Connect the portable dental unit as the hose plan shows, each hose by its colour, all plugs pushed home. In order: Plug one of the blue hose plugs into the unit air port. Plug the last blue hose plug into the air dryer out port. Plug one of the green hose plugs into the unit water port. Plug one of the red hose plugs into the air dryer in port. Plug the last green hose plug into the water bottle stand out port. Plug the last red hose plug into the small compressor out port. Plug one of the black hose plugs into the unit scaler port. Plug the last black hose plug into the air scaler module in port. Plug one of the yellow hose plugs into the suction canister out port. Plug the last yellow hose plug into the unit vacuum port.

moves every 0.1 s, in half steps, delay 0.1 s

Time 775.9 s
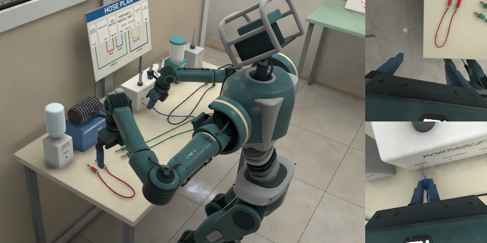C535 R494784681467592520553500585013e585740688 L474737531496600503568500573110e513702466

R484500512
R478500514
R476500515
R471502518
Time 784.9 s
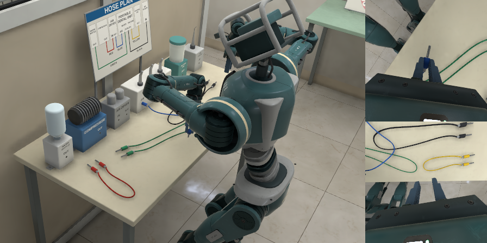C535 R580740701495600502534500594030e657694693 L538779631493594466402500521014e503703590

L468482513500538500500
L468484513500538500500
L466488515500538500500
L466494515500538500500
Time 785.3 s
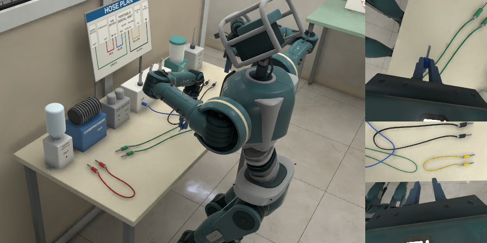C535 R580740701495600502534500594030e657694693 L532776634484594469411500545014e503700590

L465498516500536500500
L465500516500536500500
L465500516500538500500
L465500516500538500500
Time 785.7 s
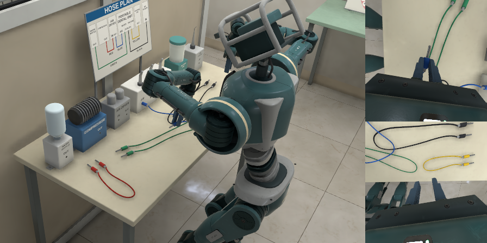C535 R580740701495600502534500594030e657694693 L524775637476594475428500569014e502698589

L467498516500538500500
L467500516502538499500
L465500516502536499500
L465500516500536500500
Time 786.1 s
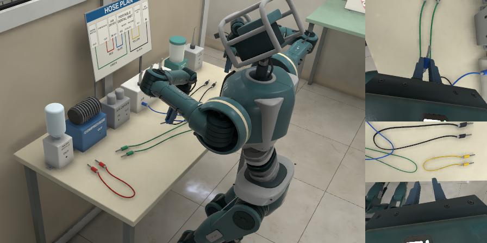C535 R580740701495600502534500594030e657694693 L516775641470594483451500587014e501697587

L467500516500538500500
L467502519500538500500
L467504516500538500500
L467504516500538500500
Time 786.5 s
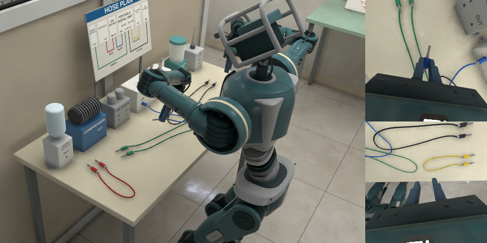C535 R580740700495600502534500594030e657694693 L509775645467594492478500597014e499696585

L467504516500536500500
L466506517500536500500
L469506518502538499500
L469506518502538499500
